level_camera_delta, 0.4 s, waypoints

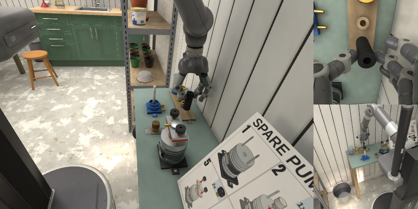R 164 370 600, 9 100 2, 99 -9 14, 26, tips 0 -26 176, 30 40 178, 0 24 179, -30 40 178. Base. Camera 481, 3 59 81, 100 -6 0

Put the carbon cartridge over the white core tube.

R490420500500500500485t500512496i500500500m500484495r500500500 B500500500
